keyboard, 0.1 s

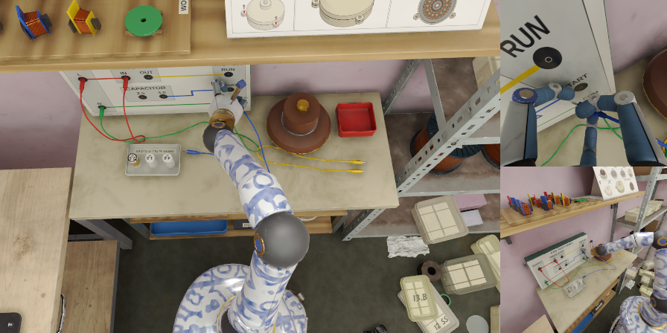R -64 997 606, 5 58 81, 51 68 -52, 15, tips 0 -23 134, -2 -1 114, -6 20 130. Base. Camera 1129, 0 93 36, 100 1 0

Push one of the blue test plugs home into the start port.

> s5 i3 q1 x1 thumb 0 1 1 index 2 1 3 middle -2 -1 1
